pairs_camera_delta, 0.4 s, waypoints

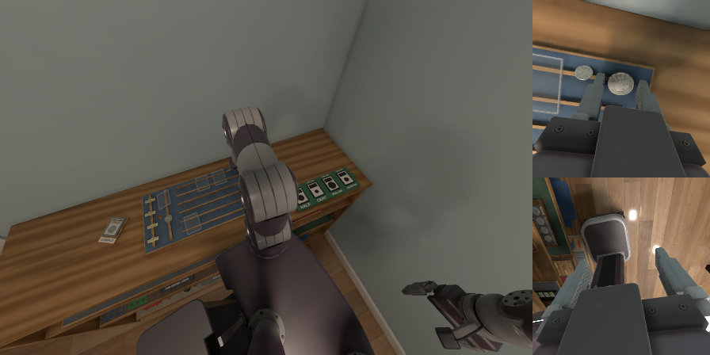R 401 331 440, 0 55 83, 52 71 -47, 94. L -132 -56 885, -16 18 97, 92 -34 22, 47. Base. Head 59 56. Camera 742, 0 -55 -83

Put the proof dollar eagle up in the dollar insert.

R: position x=+1 y=+0 z=+0 | L: position x=+0 y=+2 z=+5 rotation rx=+0.1 ry=+0.0 rz=+0.0 | base forward=+1 left=+0 turn_left=+0.0 | head pan=-0.1 tilt=+0.0
